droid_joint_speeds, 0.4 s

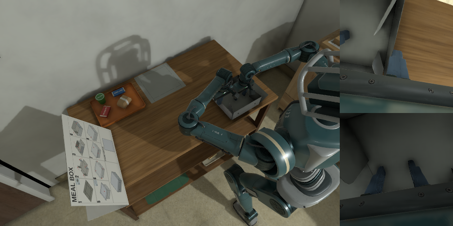R joints 90 21 -99 97 -92 81 -105, 440 -42 12, 1 0 -100, -1 100 0, 50. L joints 89 34 -87 104 -91 93 -110, 438 115 71, -1 1 -100, -1 100 1, 0. Torso joints 299. Base. Camera -84 639 1075, 51 -22 -83, -50 -86 -8

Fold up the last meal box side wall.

[0.00, 0.00, 0.00, 0.00, 0.00, 0.00, 0.00, 0.55, 0.02, 0.14, 0.03, 0.06, 0.03, 0.04, -0.08, 1.00, 0.000, 0.000, 0.000, 0.000]
